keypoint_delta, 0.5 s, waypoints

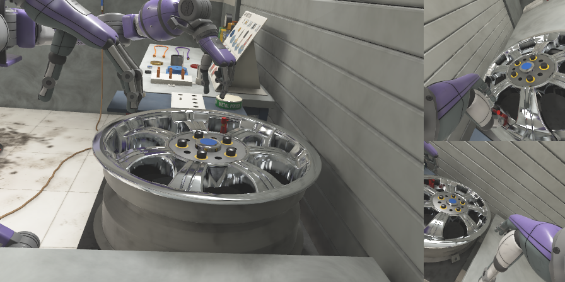R -154 154 508, 0 100 0, 100 0 9, 96, tips 15 -12 123, 21 106 124, 4 106 125, -13 107 122. L 32 248 973, 0 100 0, -77 0 64, 23, tips 15 -21 124, 16 -74 126, 6 -44 73, -10 -42 64. Base. Camera 1197, 4 37 93, 99 -10 0

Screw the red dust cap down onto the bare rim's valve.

R499499500 L428452495490500489510500507t500501500i500499500m500500502r500501501 B500500500
